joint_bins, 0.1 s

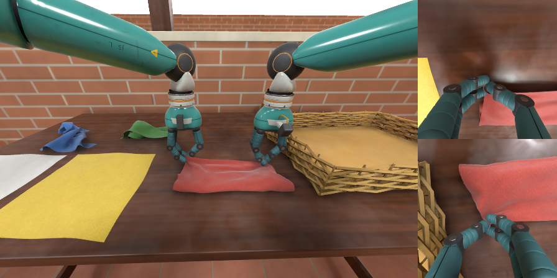R joints 81 45 -80 80 86 -76 -36, 517 -157 25, -2 0 -100, 3 100 0, 0, tips 0 -5 146, 12 6 148, -12 2 146. L joints 87 31 -84 69 -91 75 -36, 526 64 24, -3 0 -100, -3 -100 0, 0, tips 0 5 143, 12 -5 145, -12 -6 145. Torso joints 478. Base. Head 0 29. Camera 199 0 259, 88 0 -48, 0 -100 0

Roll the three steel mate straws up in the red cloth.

130 131 129 133 128 126 123 5 128 124 129 128 131 128 128 131 129 130 132 129 134 128 129 137 30 128 132 128 128 125 128 128 125 128 128 128 128 128 128 128
